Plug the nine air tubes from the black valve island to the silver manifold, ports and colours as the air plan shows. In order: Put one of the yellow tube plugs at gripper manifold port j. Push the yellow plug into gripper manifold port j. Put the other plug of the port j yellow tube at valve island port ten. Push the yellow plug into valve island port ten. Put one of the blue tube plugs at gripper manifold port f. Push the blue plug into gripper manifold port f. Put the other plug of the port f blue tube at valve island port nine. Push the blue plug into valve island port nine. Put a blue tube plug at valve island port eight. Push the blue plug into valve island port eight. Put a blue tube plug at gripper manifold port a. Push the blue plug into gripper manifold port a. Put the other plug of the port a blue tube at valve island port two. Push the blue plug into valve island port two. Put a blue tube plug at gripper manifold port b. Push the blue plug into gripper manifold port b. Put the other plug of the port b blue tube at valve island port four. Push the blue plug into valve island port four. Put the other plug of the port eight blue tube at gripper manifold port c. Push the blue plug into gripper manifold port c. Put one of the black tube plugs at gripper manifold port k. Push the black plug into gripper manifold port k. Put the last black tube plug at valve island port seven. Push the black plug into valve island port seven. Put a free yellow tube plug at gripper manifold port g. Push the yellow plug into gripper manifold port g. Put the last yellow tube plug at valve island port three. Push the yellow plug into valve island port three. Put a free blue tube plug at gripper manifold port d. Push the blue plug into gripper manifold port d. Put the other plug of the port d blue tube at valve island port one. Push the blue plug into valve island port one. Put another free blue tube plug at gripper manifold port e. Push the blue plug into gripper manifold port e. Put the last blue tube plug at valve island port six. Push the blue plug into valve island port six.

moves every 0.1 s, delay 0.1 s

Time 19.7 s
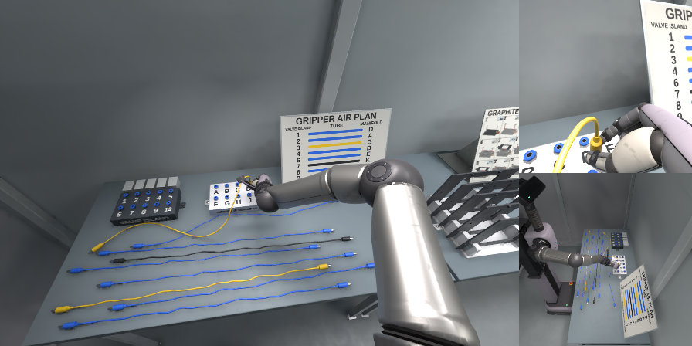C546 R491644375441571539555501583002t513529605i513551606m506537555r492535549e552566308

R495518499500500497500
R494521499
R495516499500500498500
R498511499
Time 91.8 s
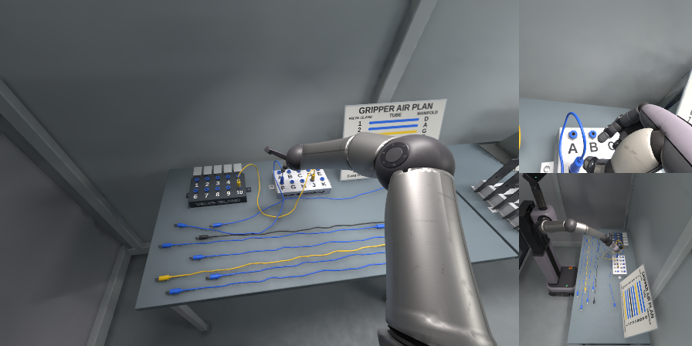C546 R521633387467592519552501586011t512522604i513556605m505536562r492534556e553551304

R442491460502492507500
R440495459502492507500
R441497460502493507500
R444497462503493507500
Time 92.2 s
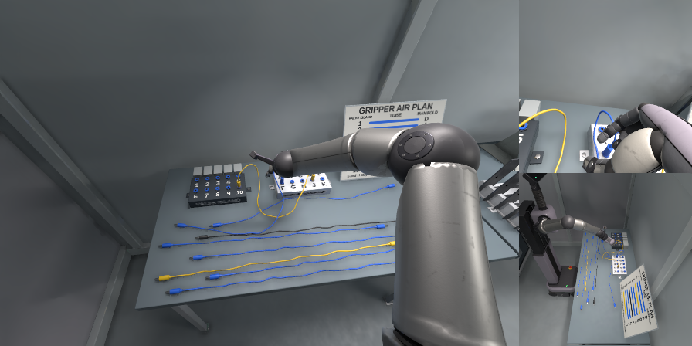C546 R503629375457588519544502590011t512522604i513556605m505536562r492534556e553545301

R449498465502494506500
R456498470502495505500
R469498479501496504500
hold
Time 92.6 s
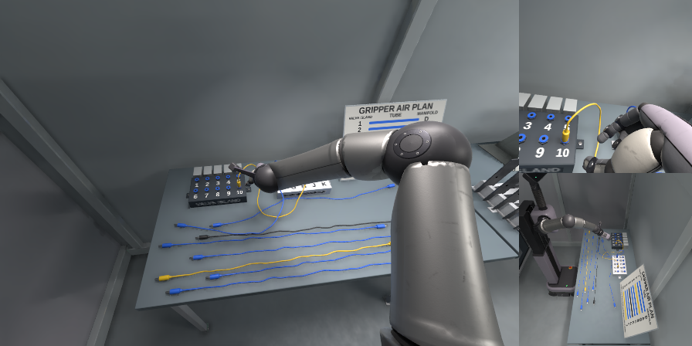C546 R489628366451586518539502592011t512522604i513556605m505536562r492534556e551545302

hold
hold
hold
hold
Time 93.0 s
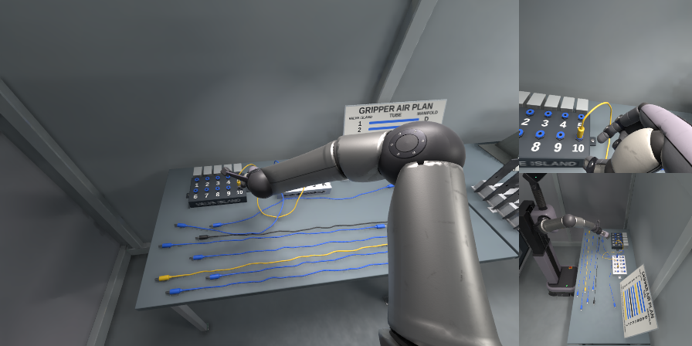C546 R485628363449584517536503593011t512522604i513556605m505536562r492534556e550546302

R499500499e508508502
Re517518504
Re525529506
Re528535506
